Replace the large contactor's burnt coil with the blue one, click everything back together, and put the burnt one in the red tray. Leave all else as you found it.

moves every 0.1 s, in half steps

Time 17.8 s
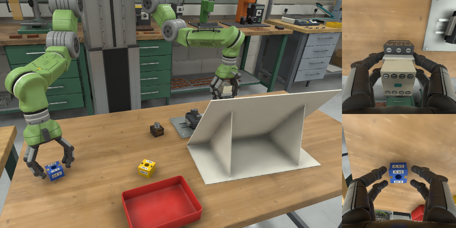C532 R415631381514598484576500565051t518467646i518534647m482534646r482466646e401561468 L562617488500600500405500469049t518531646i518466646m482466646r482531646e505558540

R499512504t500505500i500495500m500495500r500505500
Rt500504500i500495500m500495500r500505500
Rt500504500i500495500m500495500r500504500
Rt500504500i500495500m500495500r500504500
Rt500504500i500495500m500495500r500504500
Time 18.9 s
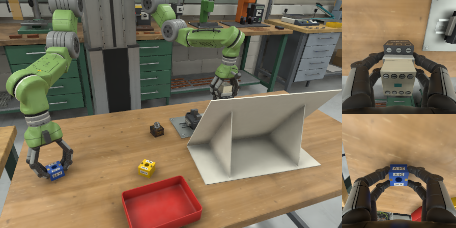C532 R415632381514598483576500565034t518475646i518525646m482524646r482474646e401562469 L562617488500600500405500469049t518531646i518466646m482466646r482531646e505558540

R498474501
R500450502
R503430505
R510422509
R528428521500502500500
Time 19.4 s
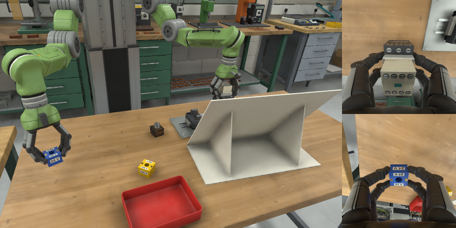C532 R416616382514597482577501564034t518475646i518525646m482524646r482474646e402561470 L562617488500600500405500469049t518531646i518466646m482466646r482531646e505558540

R548440533500504500500
R565456545502506500500
R578468552502508500500
R583480556502508500500
R584486558500508498500
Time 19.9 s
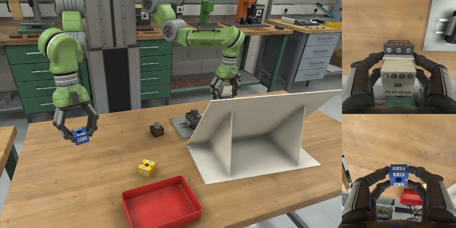C532 R435607395512598482581501559034t518475646i518525646m482524646r482474646e407564478 L562617488500600500405500469049t518531646i518466646m482466646r482531646e505558540

R586492559500508498500
R588498561502508499500
R588498561500508498500
R588498561500508500500
R590498562500508500500
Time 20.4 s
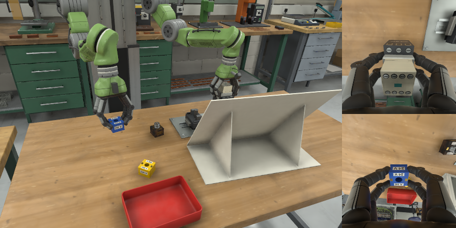C532 R460607411510598481585501552034t518475646i518525646m482524646r482474646e414566486 L562617488500600500405500469049t518531646i518466646m482466646r482531646e505558540

R590498560500508498500
R588498561500508498500
R588498561500508498500
R588500561500508498500
R588498561502508499500
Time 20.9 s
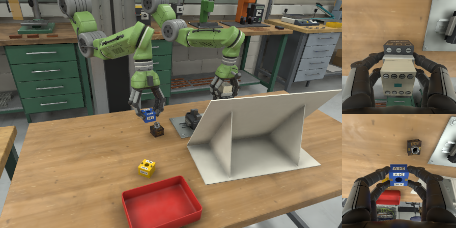C532 R485607427509597480589501545034t518475646i518525646m482524646r482474646e422565490 L562618488500600500405500469049t518531646i518466646m482466646r482531646e505558540

R586496561500508498500
R588496559500508498500
R586498559500508498500
R584498558500508498500
R580500557500506498500
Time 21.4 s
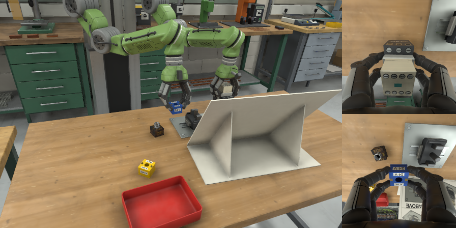C532 R509607443507597479593501538034t518475646i518525646m482524646r482474646e435561492 L562618488500600500405500469049t518531646i518466646m482466646r482531646e505558540

R579500555500506498500
R576504552500506498500
R568506548500506498500
R550510537500506498500
R533512525
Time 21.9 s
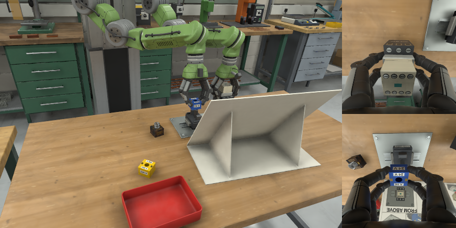C532 R527610455506598479595501532034t518475646i518525646m482524646r482474646e449554494 L563618488500600500405500469049t518531646i518466646m482466646r482531646e505558540

R516508512
hold
hold
R496496501500500498500
hold
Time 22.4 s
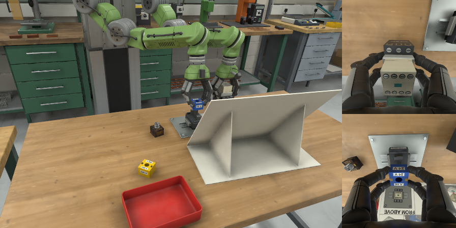C532 R529611456507598479595500532034t518475646i518525646m482524646r482474646e451553494 L562618488500600500405500469049t518531646i518466646m482466646r482531646e505558540

hold
hold
hold
R494498500
hold
hold
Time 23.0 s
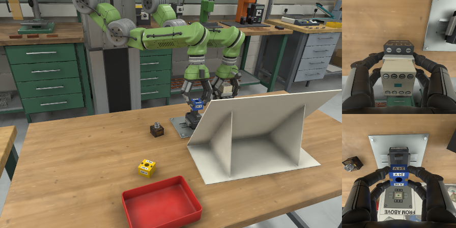C532 R528611456507598479595500532034t518475646i518525646m482524646r482474646e451554494 L562618488500600500405500469049t518531646i518466646m482466646r482531646e505558540

hold
R498500500
R498504500500496500500
R496506501
R496508501
R496508501
